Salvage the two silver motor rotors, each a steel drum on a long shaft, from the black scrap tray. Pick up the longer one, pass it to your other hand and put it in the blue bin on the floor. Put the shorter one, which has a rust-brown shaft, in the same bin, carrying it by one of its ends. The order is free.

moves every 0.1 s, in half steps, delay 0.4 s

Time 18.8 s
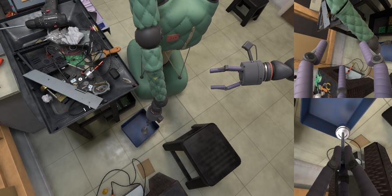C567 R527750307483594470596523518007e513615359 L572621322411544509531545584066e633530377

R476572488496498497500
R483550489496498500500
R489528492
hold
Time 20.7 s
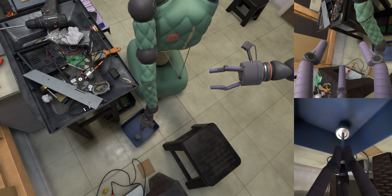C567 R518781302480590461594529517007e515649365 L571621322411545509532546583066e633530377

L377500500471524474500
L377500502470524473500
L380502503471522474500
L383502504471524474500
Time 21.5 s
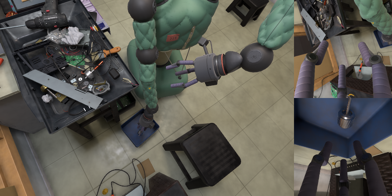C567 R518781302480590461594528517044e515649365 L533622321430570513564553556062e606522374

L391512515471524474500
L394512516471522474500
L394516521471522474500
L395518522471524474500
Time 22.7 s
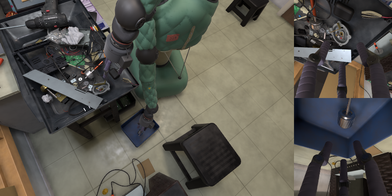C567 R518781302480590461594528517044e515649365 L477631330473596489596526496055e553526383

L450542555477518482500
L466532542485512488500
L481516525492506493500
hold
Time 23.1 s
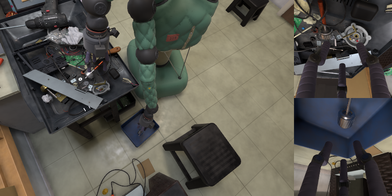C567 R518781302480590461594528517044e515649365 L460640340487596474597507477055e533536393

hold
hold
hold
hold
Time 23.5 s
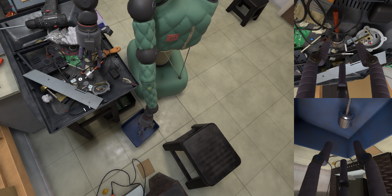C567 R518781302480590461594528517044e515649365 L456645346491594468596499472055e527540398

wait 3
Le497494495
hold
R501496502
hold
L494504496498500501500
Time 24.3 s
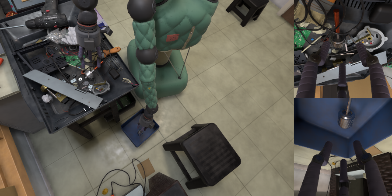C567 R518781302480590461594528517044e515649365 L456645346491594468596499472055e527540398

L480514488496500502500
L462530474
L448544464494500501500
L450550465
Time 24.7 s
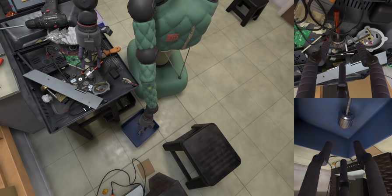C567 R518781302480590461594528517044e515649365 L456645346491594468596500472055e526539398

L469554475495498503500
L490548485
L503542492
L504530495
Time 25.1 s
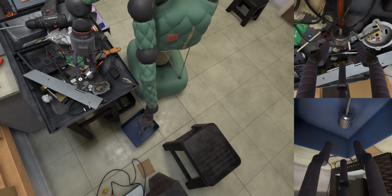C567 R518781302480590461594528517044e515649365 L449651341491594466596499472055e522547396

hold
hold
L501498502500502500460
L501498502500502500460
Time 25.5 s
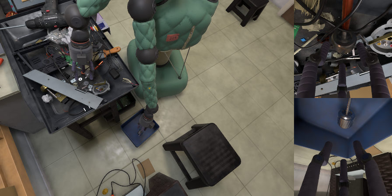C567 R518781302480590461594528517044e515649365 L446660338490593465596500473055e519557395

L501498502500500500460
L501498502500500500460
L501498502500500500490
L501498502500500500490
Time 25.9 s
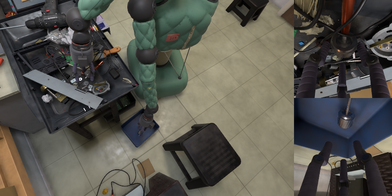C567 R518781302480590461594528517044e515649365 L446661338490593465596500472053e519559394

L501498502500500500490
hold
hold
hold
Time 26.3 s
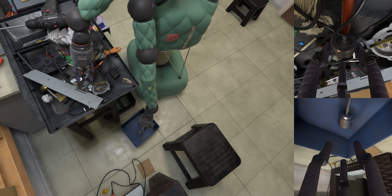C567 R518781302480590461594528517044e515649365 L446661338490593465596500472048e519559394

hold
hold
L503496501498500501500
L502492499494500505500
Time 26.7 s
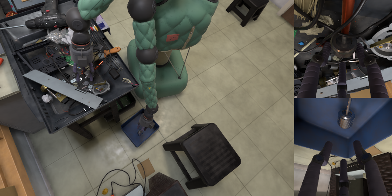C567 R518781302480590461594528517044e515649365 L446661338490593465596500472048e519559394

L501484497488500511500
L498472496480500517500e508458507
L495460494473500525500
L486452487468500530500
L477452478466500531500
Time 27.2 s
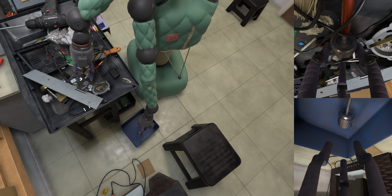C567 R518781302480590461594528517044e515649365 L447661338489592464596500472048e520557394

L460452462466500531500
L450450451469500527500
L466422459479500520500
L492394475492498511500
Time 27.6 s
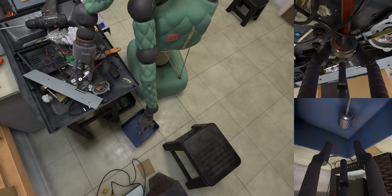C567 R518781302480590461594528517044e515649365 L446656336478585451596508472048e521551396

L534382478509492504500
L570396473526486498500
L599424461536482495500
L614444455542478494500
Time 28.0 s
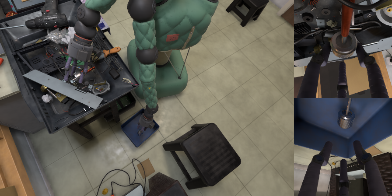C567 R518781302480590461594528517044e515649365 L439648329466570438593518469048e522552397

L624470452543476496500
L630490451542476499500
L633508452539476502500
L634524454536476504500
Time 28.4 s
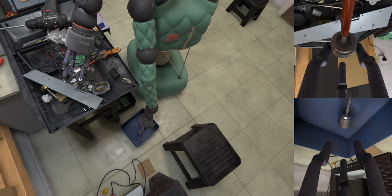C567 R518781302480590461594528517044e515649365 L450629323470578445595522479048e534534392

L627536455531476504500
R501492502 L624546457528476506500
R505480509e493478486 L621556460526476507500
R508462516e487454475 L619560461524476508500
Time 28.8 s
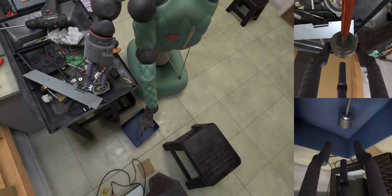C567 R518781302480590461594528517044e515649365 L469628315476588459597524496048e544529385

R517442529496502497500e485432474 L610564469523476506500
R525428539494504496500e490422485 L599564474522478504500
R532416549492506493500e493412499 L592568482522478504500
R536408553491506491500 L591574485523478506500
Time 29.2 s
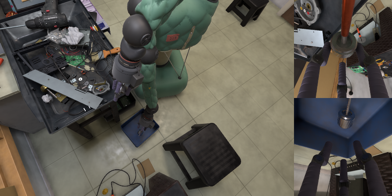C567 R518780302480590461594528517044e515648365 L490636307478593472595527515048e557530375

R537398555490506489490 L593580488526476507500
R540392556490506489500 L595590492529474508500
R540384556490506489500 L594594495530472507500
R539380554491508487500 L592602500530472507500
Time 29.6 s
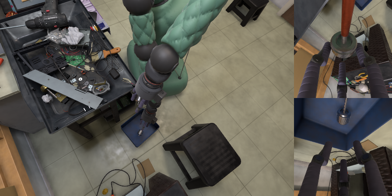C567 R522769308481589459595527515044e513635362 L508648302478596483591527531048e567536367

R534376550491508487500e498384505 L589604504532472506500
R530374545490506485500e493384486 L587608507533470508500
R528372542490506485500e493380472 L584610511533470508500
R525370536492504484500e491378473 L581610513533470508500
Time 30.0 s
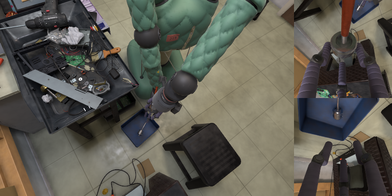C567 R529751317485588454597521510042e512616364 L524663300475597495584524549048e577547359

R524368533494504483500e493378477 L575610515532472506500
R523366527494504483500e494376483 L572606517532472506500
R524366521493504481500 L563596517530474505500
R530368514493504481500 L548576516524480503500
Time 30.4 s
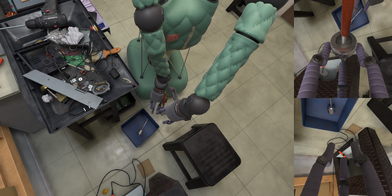C567 R534730326491586450599513505034e511596364 L539682301470595510573516567048e586565352

R536370504493502481500 L531550513517486503500
R545380491494500483500 L516524505
R549400477496500484500
R546430472497498486500
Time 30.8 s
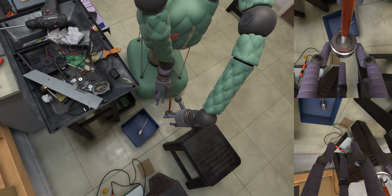C567 R539708331499585447600503503034e510574361 L552702303464590523560503580048e594586350

R536456473
R520478486 L501494502
hold
hold
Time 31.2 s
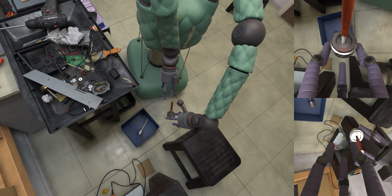C567 R546688330507582444600492502034e510556366 L556709304461588528555498584048e596597351

R500496500
hold
R501500497
R505510488501500502500
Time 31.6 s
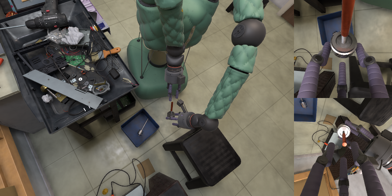C567 R550682327511582443599488503034e511551367 L556709304462588527555498584048e596596351

R507522478503502501500
R509534469504502503500
R508540467
R506538472
R505528479
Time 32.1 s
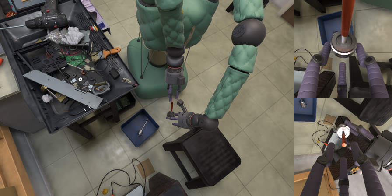C567 R550684325511582443599489503034e511552367 L556708305462588527555498583048e596596351

hold
hold
hold
R499498503500500500466
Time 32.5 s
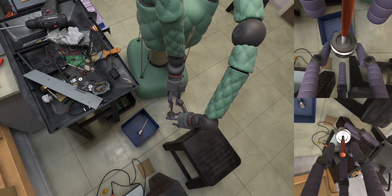C567 R552691320510583445599490502034e513558363 L556709304462588527555498583048e596596351

hold
hold
hold
hold
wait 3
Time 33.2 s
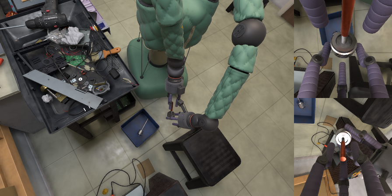C567 R552692319510583445599490502034e514561362 L556709304462588527555498583048e596596351

hold
hold
hold
hold
L501496502500500500510
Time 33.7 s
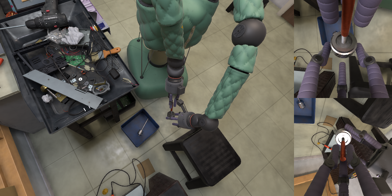C567 R552692319510583445599490502010e514561362 L556709304462588527555498584048e596596351

R500496500 L501496502500500500509
hold
hold
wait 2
L501494502
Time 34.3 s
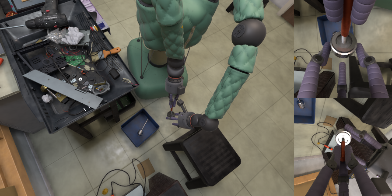C567 R552692319510583445599490502009e514561362 L556709304462588528555498584048e596596351

L505486497
R501494502 L511474495
L515462490
R499502503 L519456488
R493518504501502502500 L517460489
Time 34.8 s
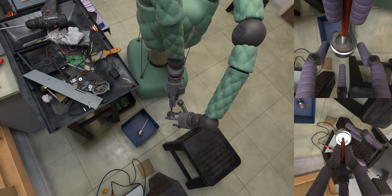C567 R552692319510583445599490502009e514561362 L556708304462588528555498584058e596596351

R484540504503504505500 L512472494
R473568505505506509500 L507484496
R463592508508508512500
R456608511509510513500
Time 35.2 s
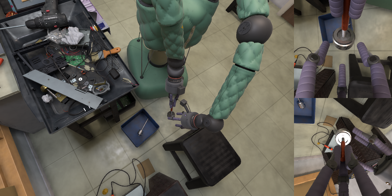C567 R551693319509583445599490502009e514562362 L559702302462588527555498584058e598591350

R454614510507510514500
R452618511507510514500
R452620511507510514500
R452620511507510514500
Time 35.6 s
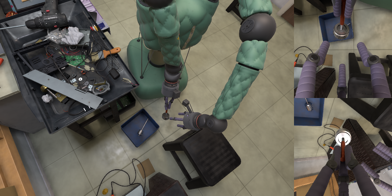C567 R546708320502586448600496497009e514574358 L560700302462588528555498584058e598590350

R454618510507508514500e495616491
R454618510507508514500
R453618509507508514500
R453618509506508512500
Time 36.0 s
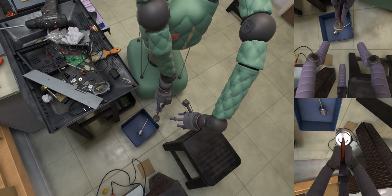C567 R538729321492588453599505491009e513594356 L560700302462588527555498584058e598590350

R453616509506506512500
R453614509506506512500
R453612509505506511500
R450608508506506508500
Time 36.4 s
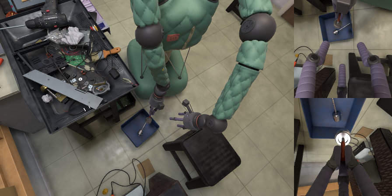C567 R530748322483589457598513487009e513609356 L560700302462588527555498584058e598590350

R452602507507504505500
R454588503505504502500
R464572500504502500500
R476554497
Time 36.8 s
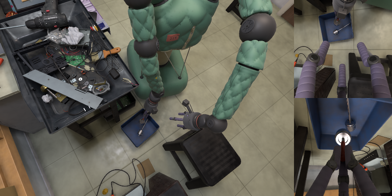C567 R522769324475589461597520484009e512630361 L560700302462588528555498584058e598590350

R487536496
R496516497498500501500 L501496502
hold
R500496500
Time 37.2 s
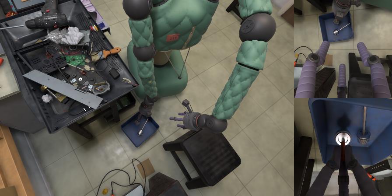C567 R515785324473590466596522483009e511647368 L560700302462588528555498584058e598590350

hold
hold
R501496502500500500535
hold
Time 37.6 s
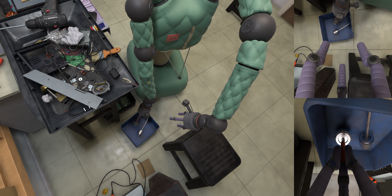C567 R514789324473590465596522483009e512652371 L560700302462588528555498584058e598590350

hold
R500494500
hold
hold
R502492504
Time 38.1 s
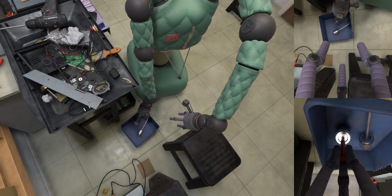C567 R514789324473590465596522483017e512652371 L560700302462588528555498584058e598590350

R505482509
R510464511
R519440511497500499500
R529420508e494420458
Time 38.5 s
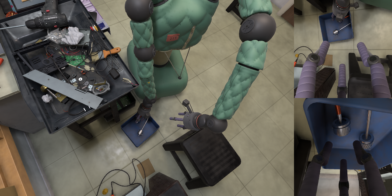C567 R514789323473590465596522483044e512652371 L560700302462588528555498584058e598590350

R538406503496498497500e498410452
R541400497494496496500
R541404492494496496500
R538416492494496496500
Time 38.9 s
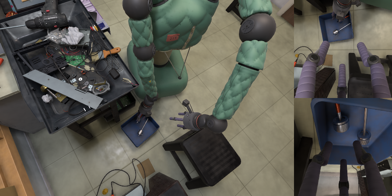C567 R517780325474590464596521483044e511643367 L560700302462588528555498584058e598590350

R529436492495496496500
R520456494
R509476495497498499500
hold
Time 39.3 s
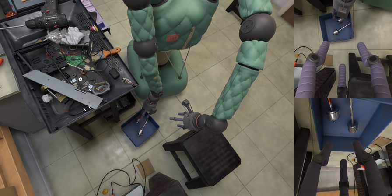C567 R524765324477589461597519484044e512628360 L560700302462588528555498584058e598590350

R502494499
hold
R500496500
hold
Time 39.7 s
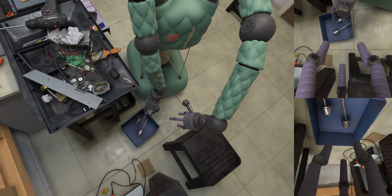C567 R526759324478589459597517486044e512623359 L560700302462588528555498584058e598590350

hold
hold
hold
hold
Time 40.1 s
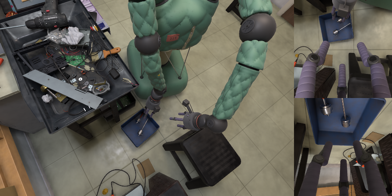C567 R526759324478589459597517486044e512623359 L560700302462588528555498584058e598590350

hold
hold
hold
hold
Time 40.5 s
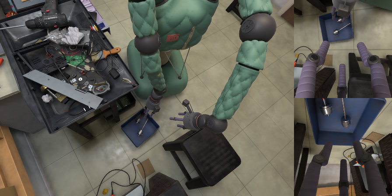C567 R526759324478589459597517486044e512623359 L560700302462588528555498584058e598590350

hold
hold
hold
hold
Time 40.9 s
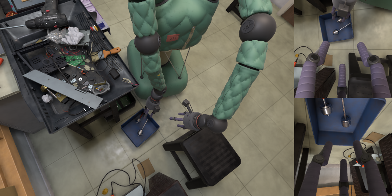C567 R526759324478589459597517486044e512623359 L560700302462588528555498584058e598590350

done
